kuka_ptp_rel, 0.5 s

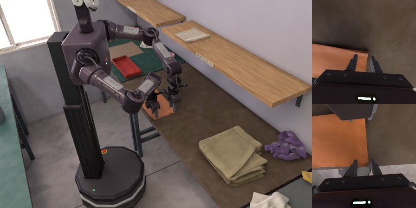R joints 63 28 -91 103 -73 -29 130, 384 -38 37, 8 11 -99, 49 -87 -6, 38. L joints 80 7 -108 67 -71 1 0, 492 22 37, -7 2 -100, 48 -87 -5, 38. Torso joints 767. Base. Camera 541 -1471 1176, -8 80 -59, 100 5 -7

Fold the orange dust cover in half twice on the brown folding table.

R: PTP_REL {A1 -2.11, A2 -0.35, A3 -1.31, A4 -3.01, A5 3.73, A6 -1.27, A7 -3.69}
L: PTP_REL {A1 -2.33, A2 -1.50, A3 -1.32, A4 -3.60, A5 2.14, A6 -0.34, A7 -1.66}
